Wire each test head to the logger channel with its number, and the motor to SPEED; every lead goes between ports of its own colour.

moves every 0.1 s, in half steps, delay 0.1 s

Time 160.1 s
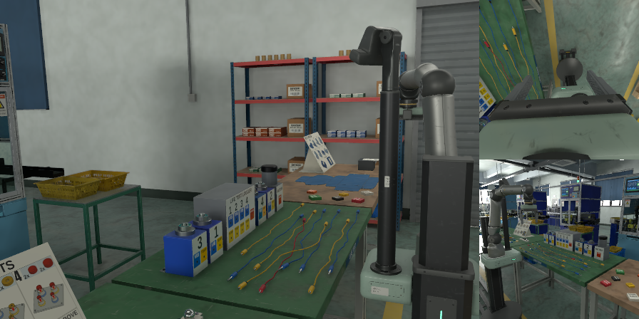C509 R664552670500600500592500460110e651499580

hold
B500500502
B501500507
B501500513
B501500520
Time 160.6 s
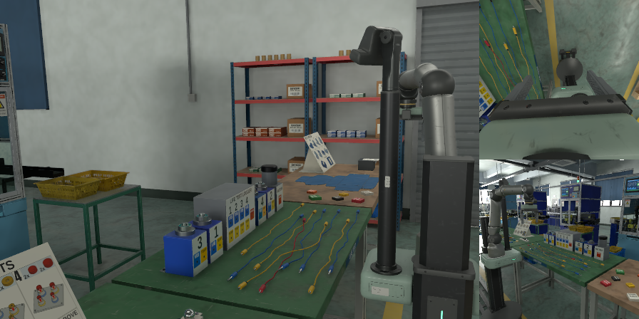C509 R662552670500600500592500461110e651499581

B502500527
B503500533
B504500539
B504500545
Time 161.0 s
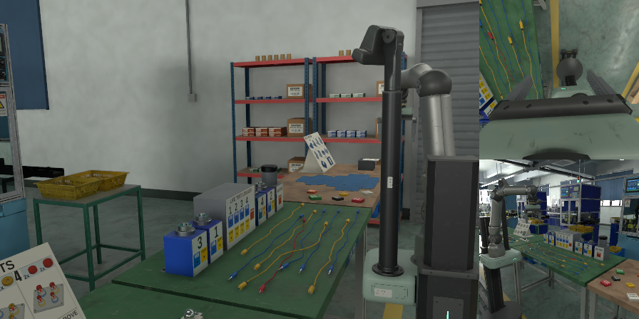C509 R652552672500600500595500470110e649499582

B504499551
B505499556
B506499560
B506498565
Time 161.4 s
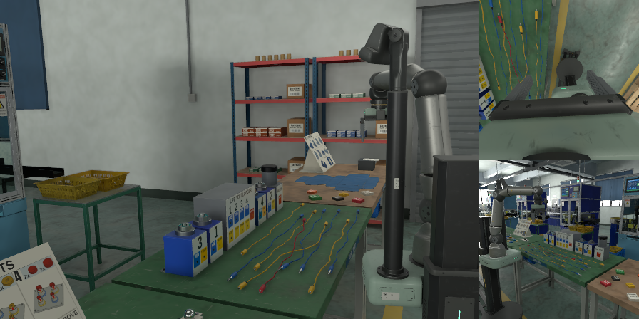C509 R634551673500600500599500486110e646499583

B506498569
B506498572
B507497576
B508496578
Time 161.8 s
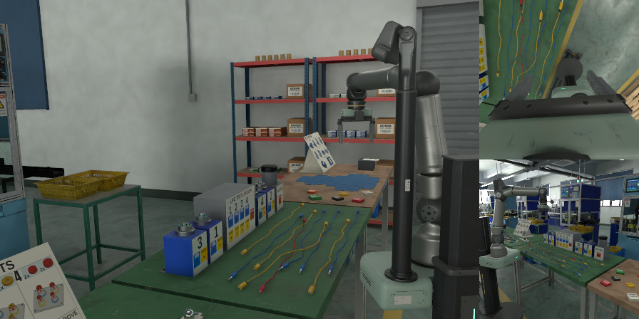C509 R611552670500600500600500507110e642499585

B508496580
B507496581
B507495582
B507494583
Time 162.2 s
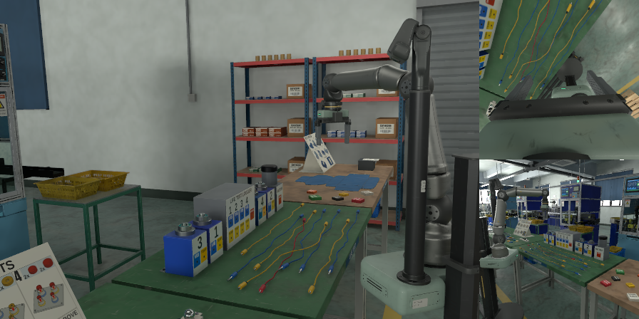C509 R586552660500600500595500532110e637499585

B506493583
B506494582
B506494581
B504493579
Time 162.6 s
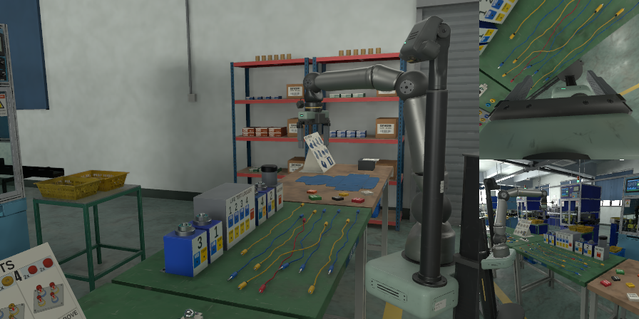C509 R566551644500600500584500555110e634499585

B504493576
B504494573
B503494570
B502494567
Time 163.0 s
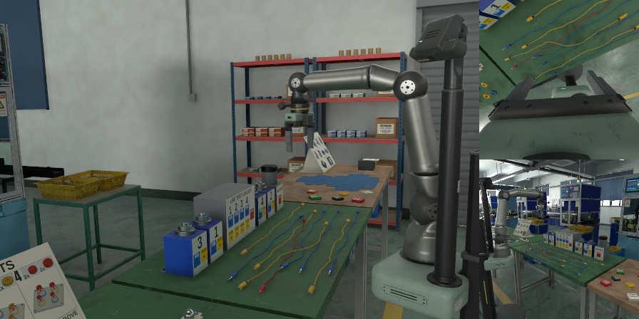C509 R552552625500600500569500573110e632499583

B501494562
B501495557
B502496552
B501496547
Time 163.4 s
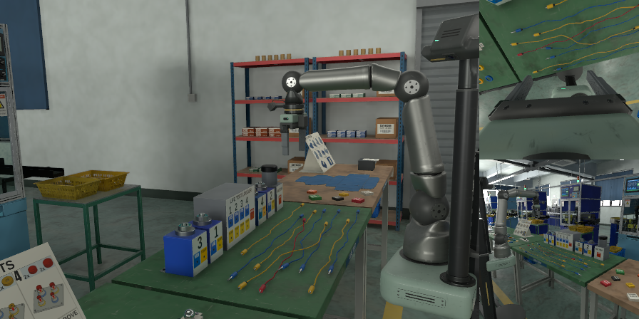C509 R545551607500600500554500584110e631499581

B500496541
B500497535
B500498529
B500499523
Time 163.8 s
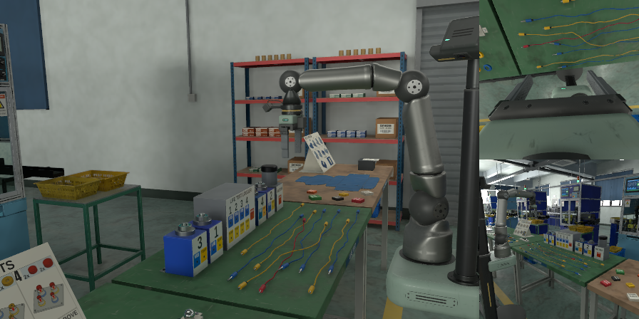C509 R542552595500600500543500590110e631499579

B500499516
B500499509
hold
hold
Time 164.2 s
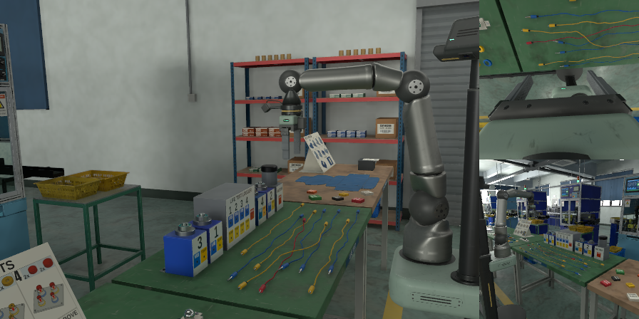C509 R541552590500600500539500592110e631499578

R490524489501486503493
R479550478503470508486
R475560472502464510500
R476558474502464510492
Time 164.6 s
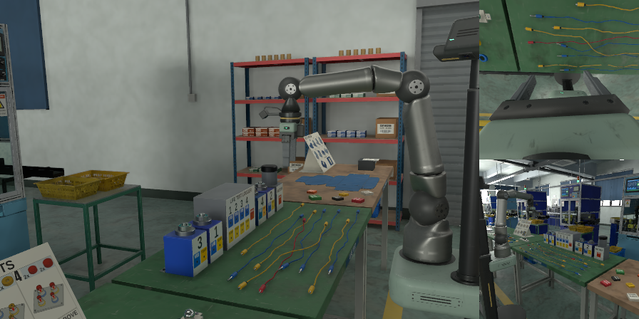C509 R538559587496600501525500597096e631499577

R476558474502466510500
R475558472500466511493
R475556472500464511500
R475556472500464511493
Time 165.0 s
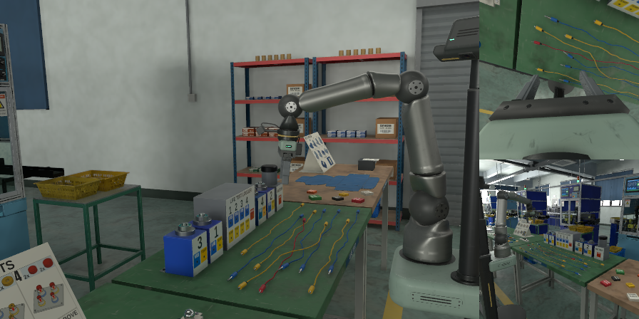C509 R533572581489599500499500600081e629499576

R475558472498466510500
R477558472498466510492
R477558472498464510500
R478556471498464510493
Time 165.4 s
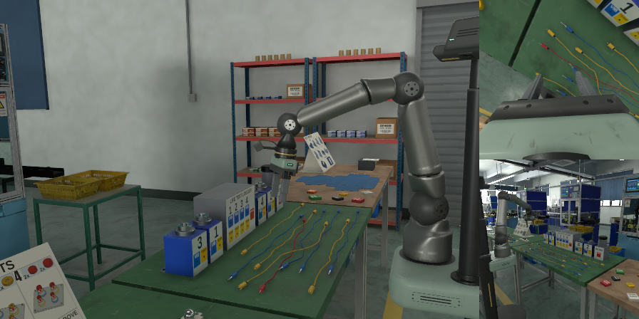C509 R528585575482598495471500596066e626500575

R476558470496466509500
R478558471494466508493
R477556472494464508500
R480558471494464508493
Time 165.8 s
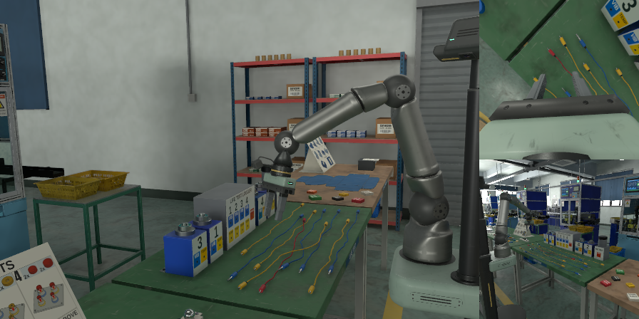C509 R523598568478597486447500585052e619502574

R480558471494466508500
R479558473494466508492
R482560472492464508500
R485560474493464506493
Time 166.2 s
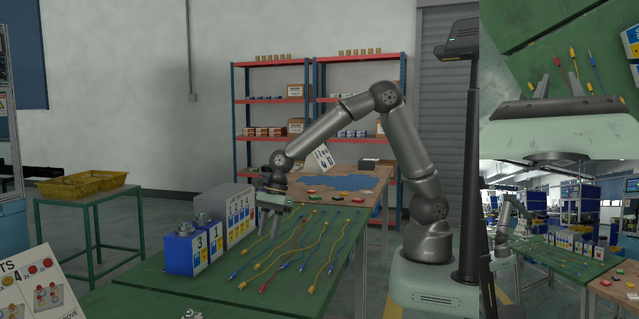C509 R518611562478594476426500567037e609506574

R486560476493464506500e448528510
R486562478491466505494e444532513
R488568482491468505500
R491570485493472506500
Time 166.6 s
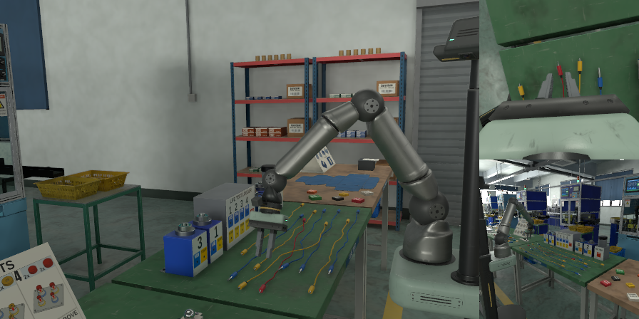C509 R515625557482592465411500545024e597512577

R494570489497484503500
R496564494
R499538497
R500512500500500500500
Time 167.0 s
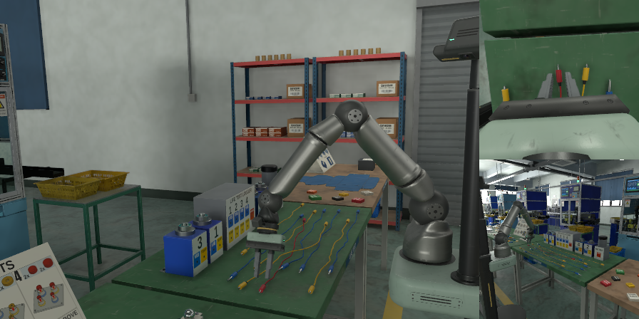C509 R514639555485591461407500536024e586520580

hold
hold
R502516501
R502532501500498500500
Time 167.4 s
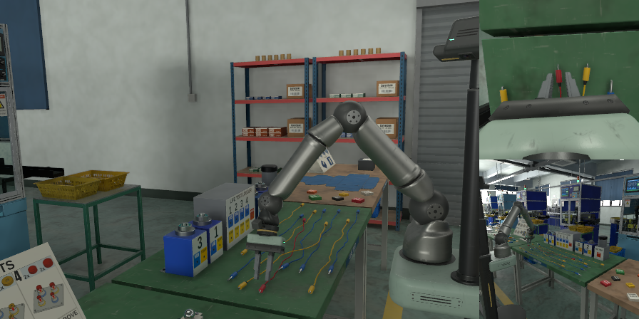C509 R514640555485591461407500536024e585521581

R500534500
R500524500
R500514500
hold
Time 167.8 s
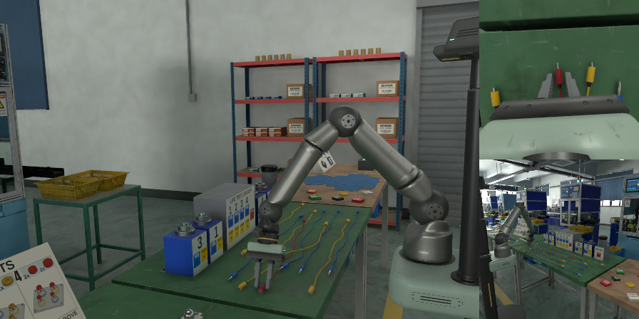C509 R514647555485591461406500535024e581524582

hold
R500500500500500500476
hold
hold
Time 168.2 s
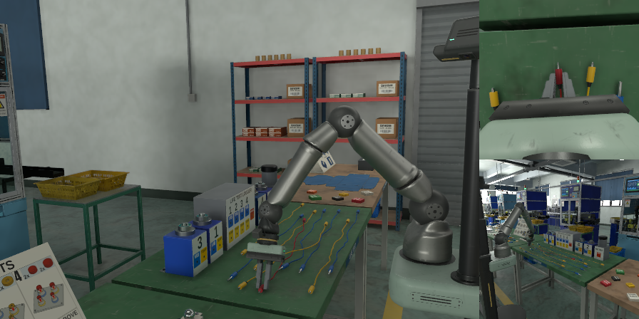C509 R514647555485591461406500535012e581524582

hold
hold
hold
R501468503500504500500
R500436504500510500500e540464483
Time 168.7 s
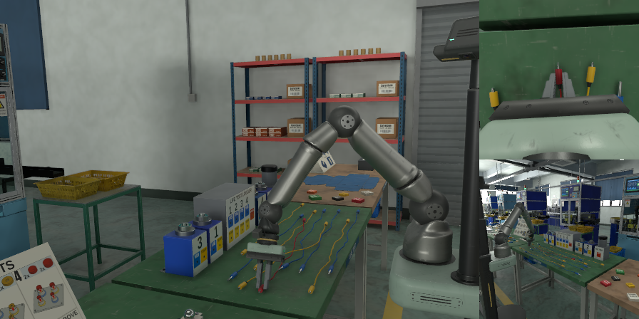C509 R514646555485591461406500535012e581524582

R500412511500518500500e555452479
R499404517500526500500e565450481
R500400524500530500500
R502404531500530500500
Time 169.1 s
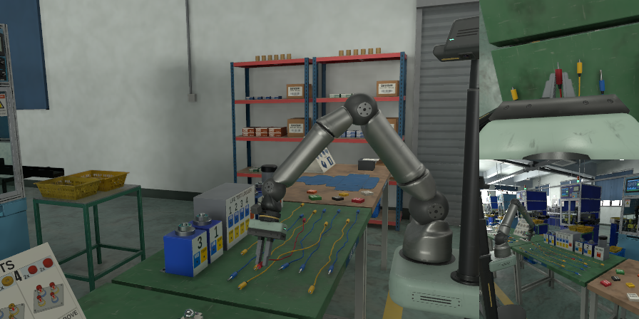C509 R514626558479591464413500550012e593515579

R502420555500530500500
R504438576500530500500
R505464592500530500500
R508488600500530500500
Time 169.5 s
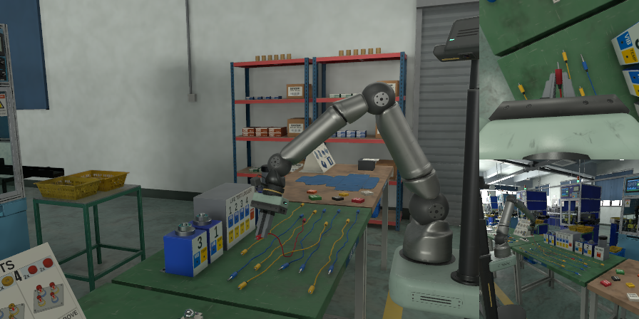C509 R515610571470591470427499569012e606507579

R509504604500532500500
R509514604501530498500
R510518605501530498500
R510518605500530500500
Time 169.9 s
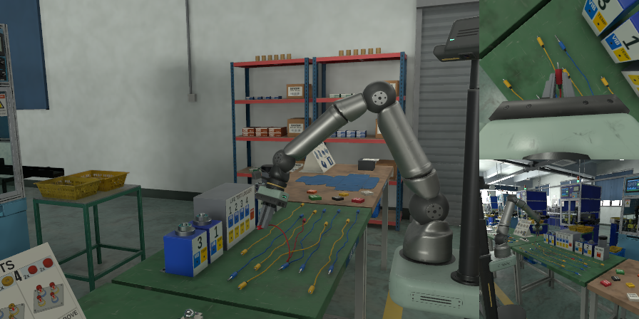C509 R516611594465591477445500584012e608506584

R510516605500530500500e487506519
R509516603500530500500
R509516603500530500500
R510516605502532501500
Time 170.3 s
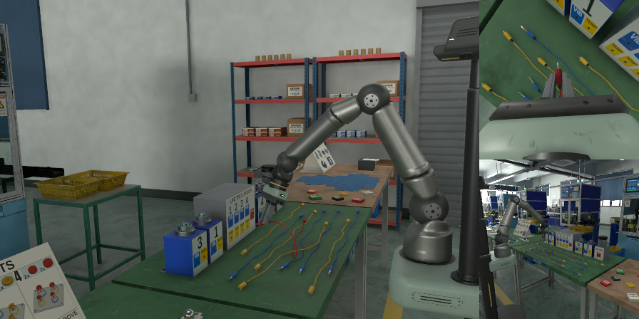C509 R519615618461591485466500594012e606508589

R510516605502532501500
R511516603500530500500
R510516605500530500500
R510516605500530500500
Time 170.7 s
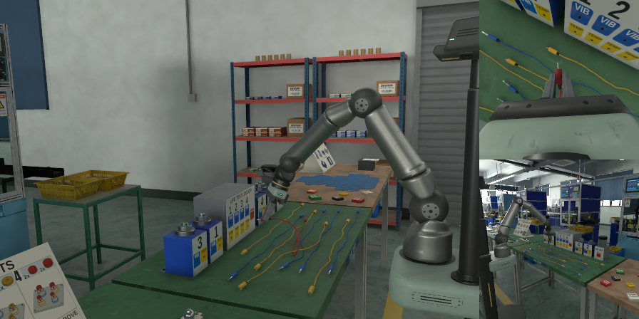C509 R521619641458591495490500599012e602511596

R511516603500530500500e471526526
R512516606502530501500e470528528
R511516603502530501500
R512516606500532500500
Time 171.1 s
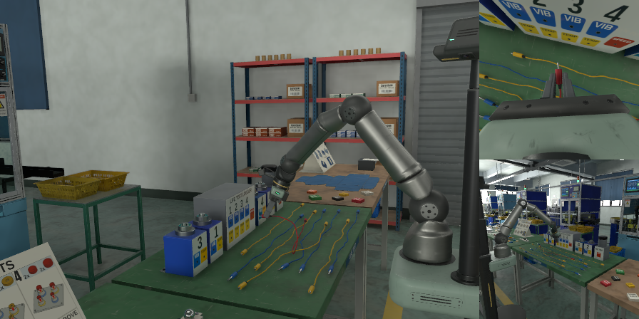C509 R523622664458591505513500599012e596517603

R511518603500532500500
R509522598503530499500
R497530575502524501500
R485536548500516500500
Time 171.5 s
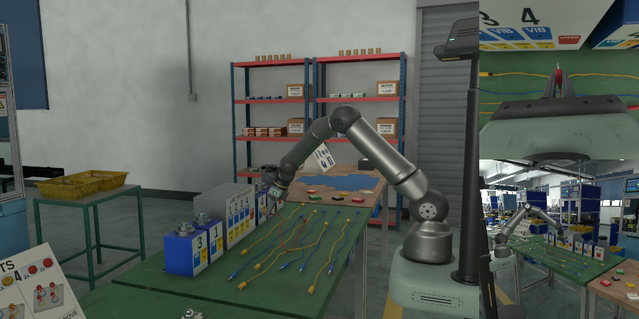C509 R526627687461591515535500594012e589524611

R488524523
R496508505
hold
hold
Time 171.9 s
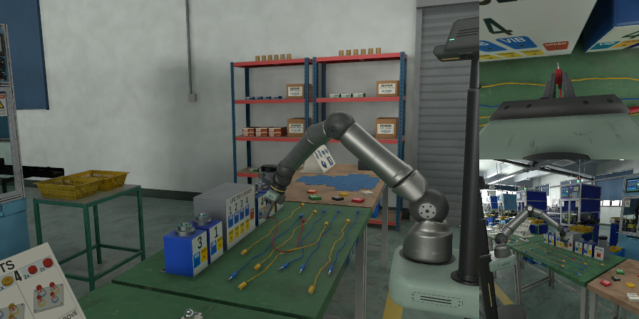C509 R524631691462591517540500592012e585530615

hold
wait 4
R487500505
R475500511
R473500512
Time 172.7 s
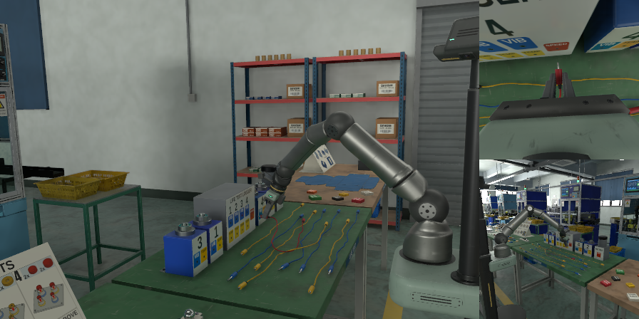C509 R522631691462591517540500592012e585531615

R478498510
R482500507
R486502507
R489500506
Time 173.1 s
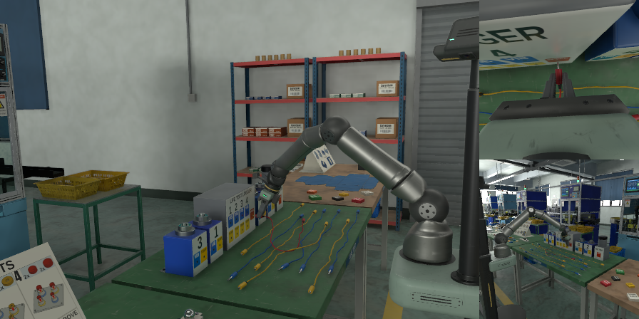C509 R517631693462591516540500592012e582534616

R487498505
R482500505501502503500
R479500508502502505500
R476498509504500506500
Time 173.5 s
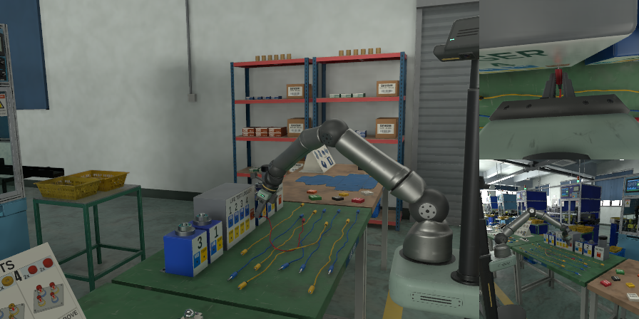C509 R515631695462591517540500591012e581536617

R473498512
R476498509
R482498507
R490498502503500503500e498498495
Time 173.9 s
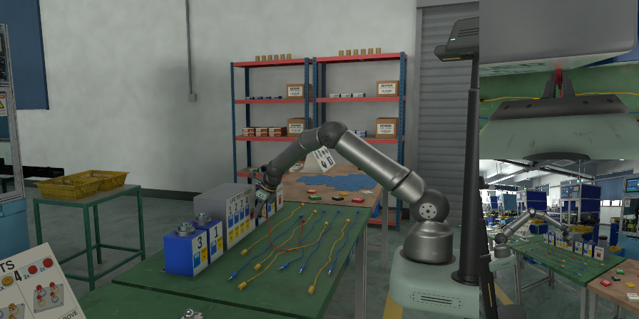C509 R514631695462591516540500592012e580538618

R501498498501500503500e500496491
R503498497e502496496
R503498497500500500500e503496499
hold
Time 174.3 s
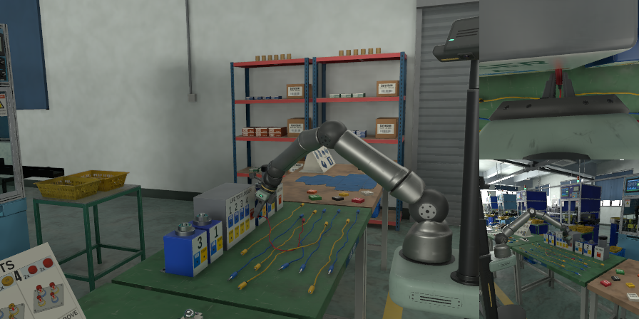C509 R514631695461591517540500592012e580537617

hold
R503498497498500499512
hold
R503498499500500500500
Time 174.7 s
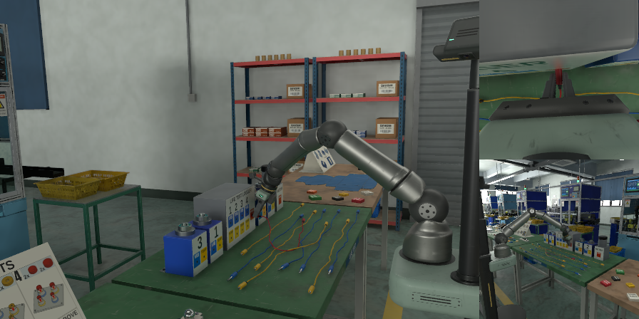C509 R514631695462591517540500592021e580537617

hold
hold
hold
R513480501500504500500
R527462503500512500500
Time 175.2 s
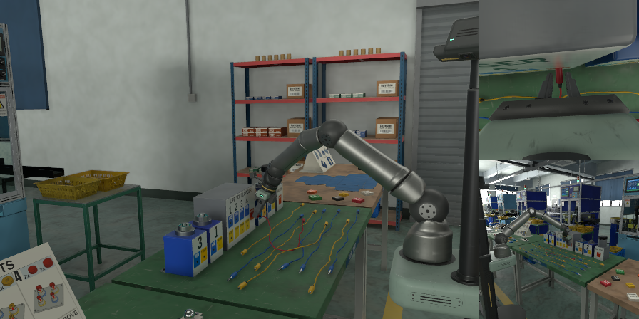C509 R514631695462591517540500592024e580537617

R538466512500522500500
R543488521500530500500
R546502529500534500500
R550504531500536500500
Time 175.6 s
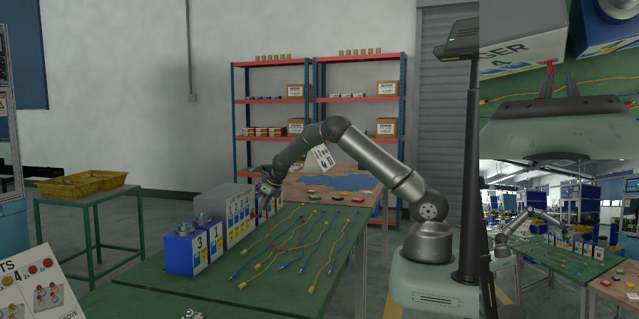C509 R522625698465591523554500584024e582532613

R550508531500536500500
R548510530500536500500
R548512530501536498500
R548512530501536498500
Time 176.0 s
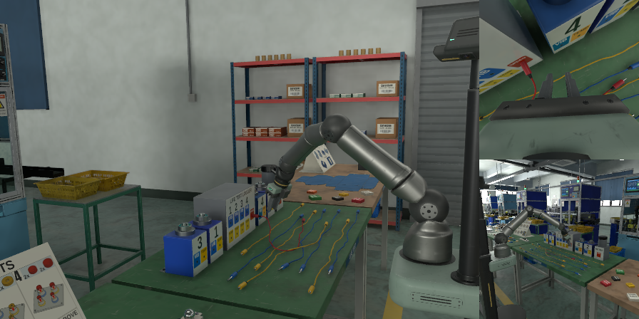C509 R533626705472591532575500566024e582532612

R549510528500536500500
R551510529500536500500e480520496
R549512528500536500500
R547512527500536500500
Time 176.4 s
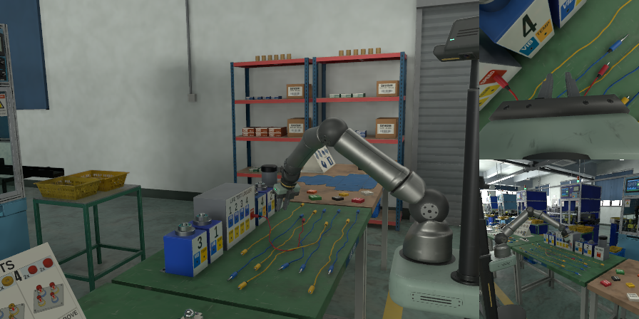C509 R544629711482591538590500543024e578536611

R551512529500536500500
R549512528500536500500
R549512528501536498500
R549514528501534498500
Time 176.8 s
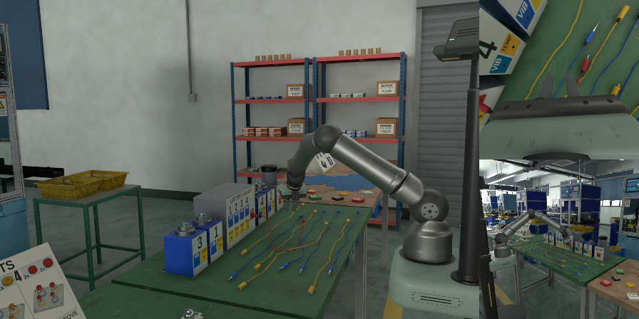C509 R555632717493591541599501516024e574541612

R548516525500534500500
R548518525500534500500
R539526520500530500500
R527534514500524500500
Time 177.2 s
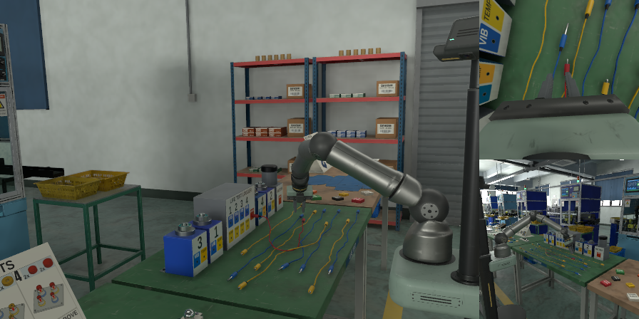C509 R565635723504591542599500489024e571548615

R515522506
R505508502
R500500500500500500500
hold
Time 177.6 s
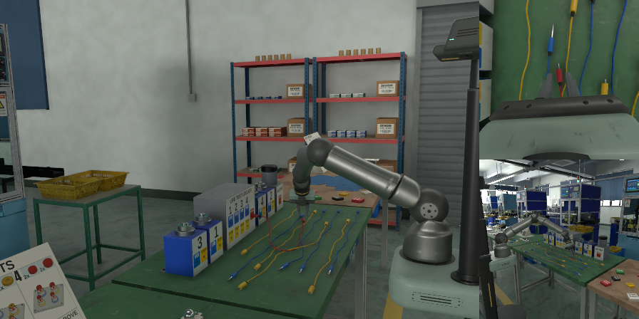C509 R569640725509591541598500479024e570553617

hold
R501514503500500500496e493516501
R500528504e491522505
R498530504e495518507
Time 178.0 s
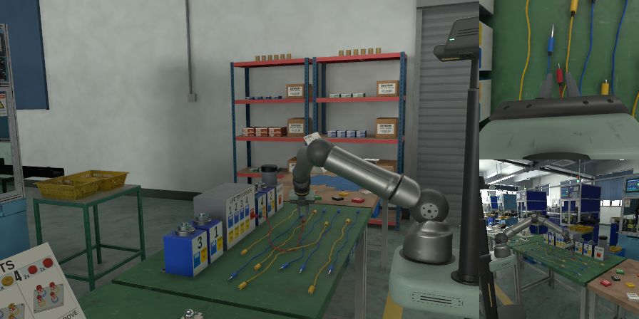C509 R569641725509591541598500479020e569554617

R502522501e498510505
R500514500e499504502
hold
hold
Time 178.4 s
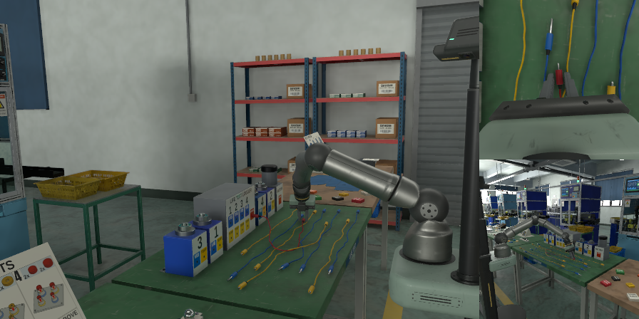C509 R569646726509591541598500479020e568557619

R500500500500500500480
hold
hold
hold
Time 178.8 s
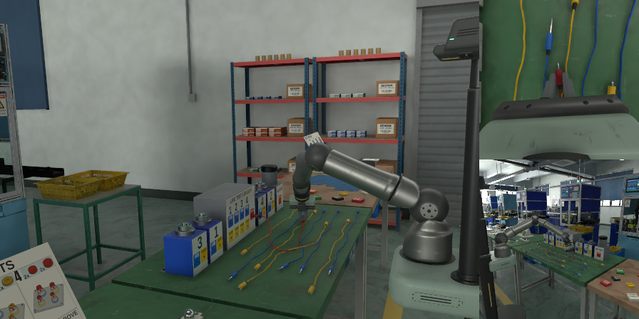C509 R569646726509591541598500479012e568557619

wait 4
R499500502
hold
hold
hold
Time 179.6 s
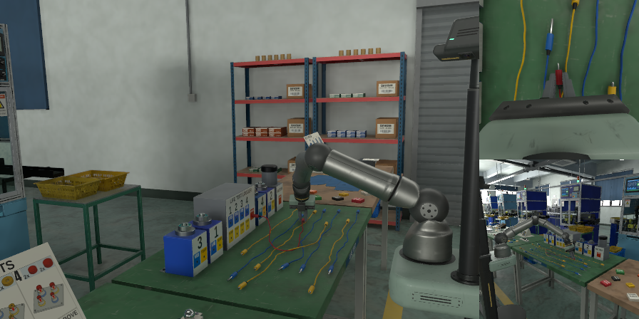C509 R569646726509591541598500479012e568557619

R498478504501496498500
R498456510501490494500
R497452516498480490500
R498466523498472486500
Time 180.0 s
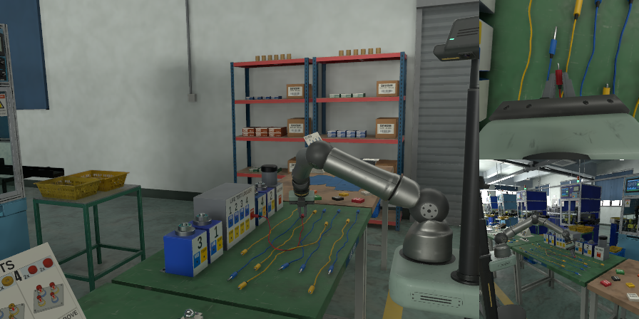C509 R569640727509590542599497484012e569555618

R499474532498468484500
R496482538501468483500
R495488541501468483500
R497492542503468484500
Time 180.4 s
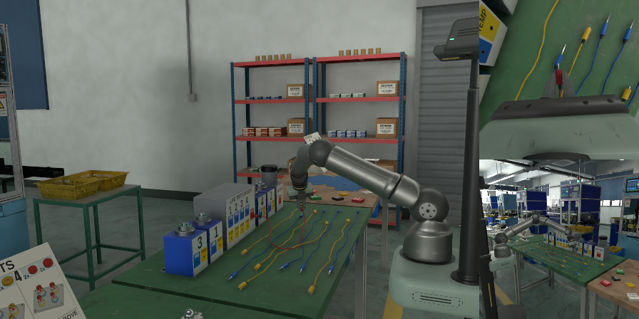C509 R568635735511590543598484508012e572554623

R498494545505466485500
R496496544505466485500
R496498544505468485500
R496498544506468485500
